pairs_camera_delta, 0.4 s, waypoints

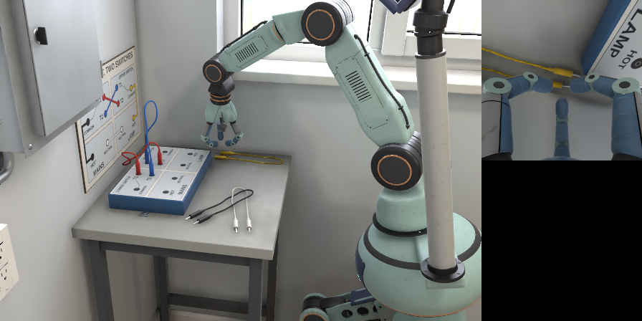R -59 -52 1531, -1 81 59, -91 -24 33, 26, tips 0 -22 132, 18 10 132, -18 11 133. Base. Camera 1465, 1 -90 -43

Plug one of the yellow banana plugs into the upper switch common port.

position x=+2 y=+3 z=-1 rotation rx=-0.1 ry=+26.2 rz=+20.3 grip=-1 thumb thumb_x=+0 thumb_y=+0 thumb_z=+0 index index_x=+0 index_y=+1 index_z=+0 middle middle_x=+0 middle_y=+0 middle_z=-1
